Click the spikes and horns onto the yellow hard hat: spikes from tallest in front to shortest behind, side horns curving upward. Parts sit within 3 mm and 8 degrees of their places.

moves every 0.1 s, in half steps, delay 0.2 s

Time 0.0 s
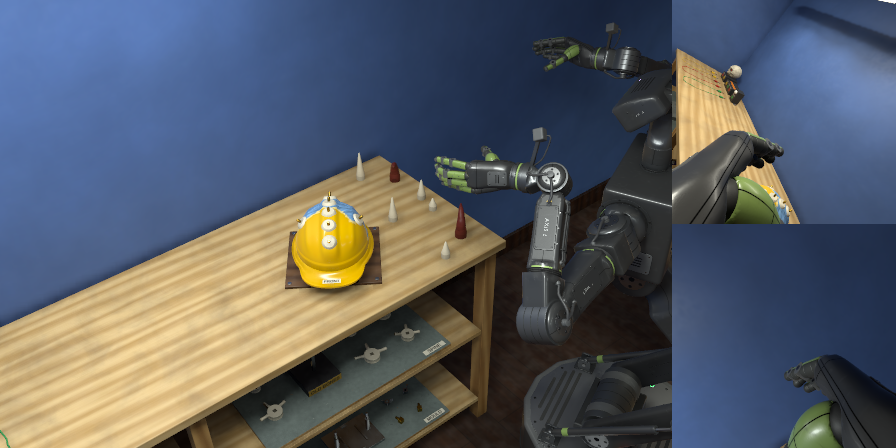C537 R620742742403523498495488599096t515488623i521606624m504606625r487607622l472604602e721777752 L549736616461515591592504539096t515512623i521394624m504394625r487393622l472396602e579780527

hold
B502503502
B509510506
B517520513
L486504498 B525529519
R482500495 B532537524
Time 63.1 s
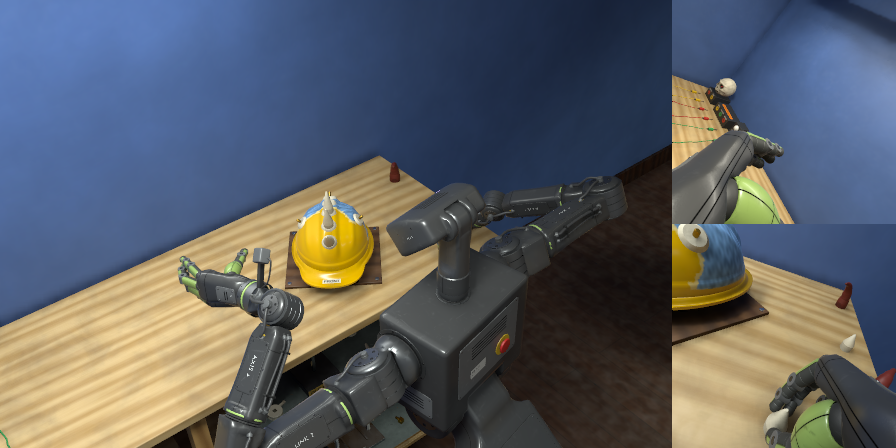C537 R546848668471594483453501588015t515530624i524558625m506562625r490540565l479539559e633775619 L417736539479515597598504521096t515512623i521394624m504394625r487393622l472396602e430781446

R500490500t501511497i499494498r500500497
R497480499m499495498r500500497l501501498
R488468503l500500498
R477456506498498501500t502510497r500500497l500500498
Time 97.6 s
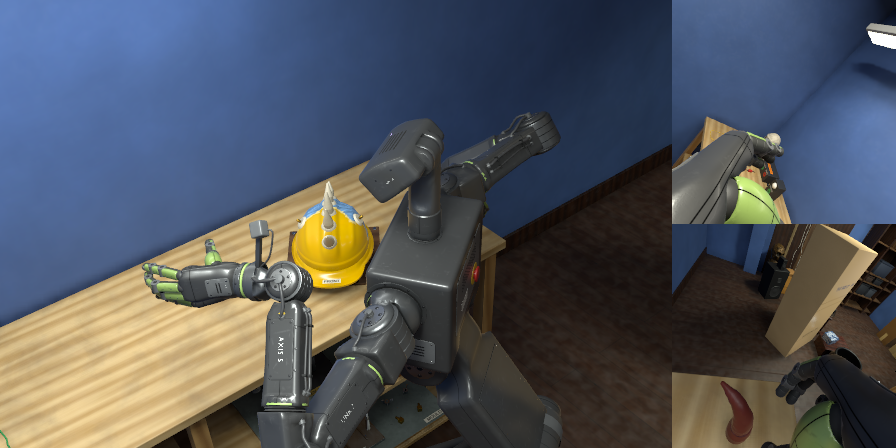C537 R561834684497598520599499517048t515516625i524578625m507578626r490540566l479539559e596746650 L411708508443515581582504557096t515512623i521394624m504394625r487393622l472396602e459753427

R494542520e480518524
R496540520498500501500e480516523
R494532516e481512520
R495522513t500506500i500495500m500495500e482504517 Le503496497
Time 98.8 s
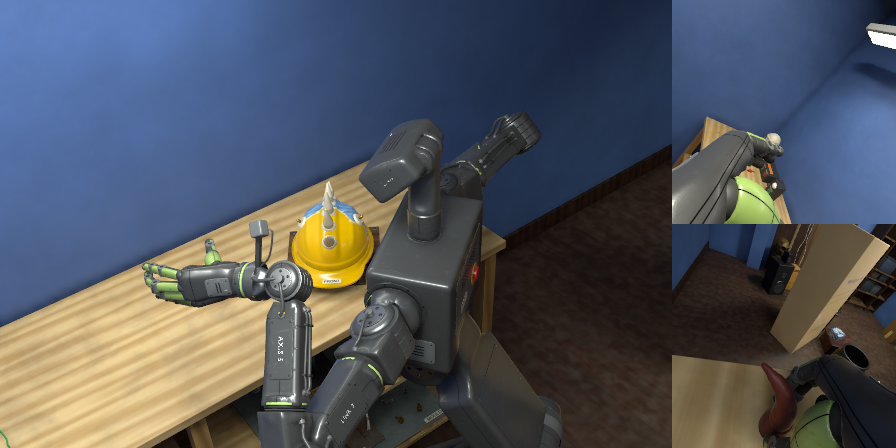C537 R560848691497598519599500517029t515525625i524567625m507568626r490540566l479539559e588751659 L411708508443515581582504557096t515512623i521394624m504394625r487393622l472396602e459753427

Rt500504499i500499500m500497499
Rt500509498i500499499m500495498l500500499
Rt501512497i499498499m500494498r500500497l500500497
Ri499497499l501500497
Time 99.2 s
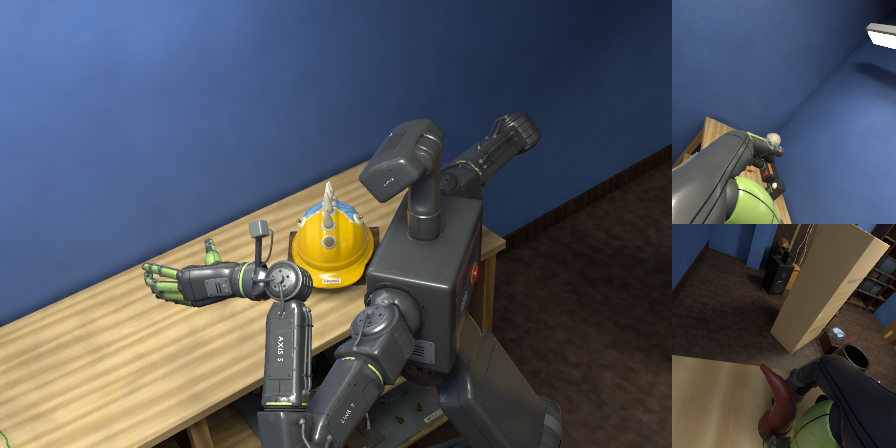C537 R560848691497598519599500517027t515525625i524566626m507567626r490540566l479539559e588751659 L411708508443515581582504557096t515512623i521394624m504394625r487393622l472396602e459753427

Ri499496499r500500497
R498490501m499494498r500500497l501501498
R500480500l501501498
R500468500t500511498r500500497l500500498
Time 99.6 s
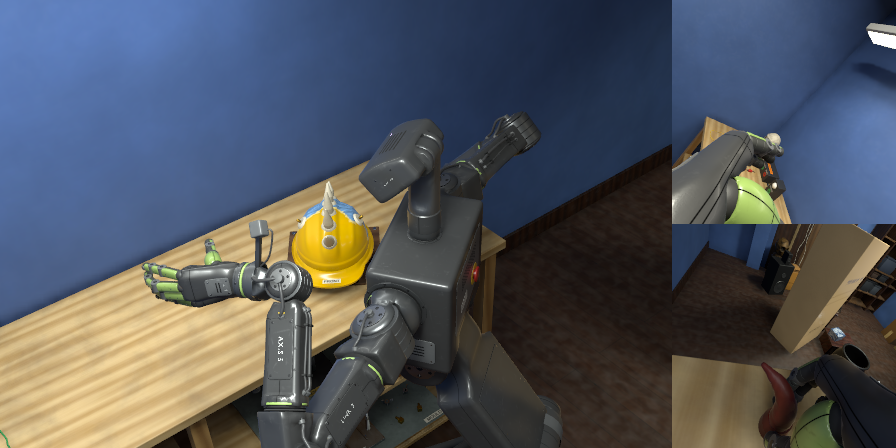C537 R560847691497598519599500517026t515526624i524566625m507567626r490540562l479539556e589751658 L411708508443515581582504557096t515512623i521394624m504394625r487393622l472396602e459753427

R499454503r500501497l500500498
R499436503t500512498i499495499m500493498l500500498e530490469
R500424504t501513497i499494499r500501497l500501498e533492463
R502416508l500501498
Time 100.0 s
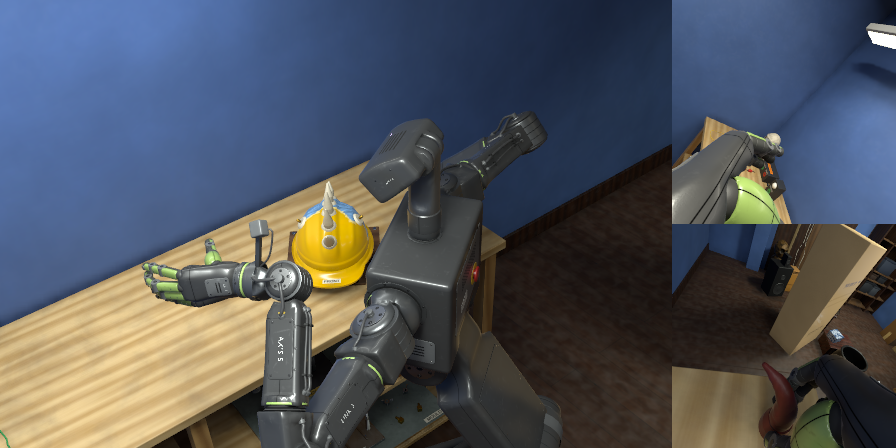C537 R560838691497598519599500517026t515526625i523566625m506567626r490541559l479540553e593748654 L411708508443515581582504557096t515512623i521394624m504394625r487393622l472396602e459753427

R500412509502500499500r500501498
R500420509503502501500m500492497l500501499
R502436508
R501452506r500501499
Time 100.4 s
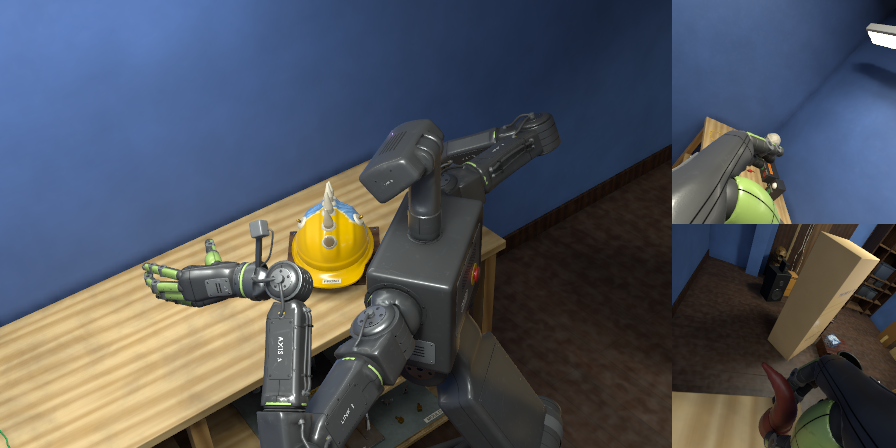C537 R560819693496598520599500516026t515526625i523566626m506568626r490542557l478541552e599745647 L411708508443515581582504557096t515512623i521394624m504394625r487393622l472396602e458753427

R498466505e498480496
R497482503
hold
hold
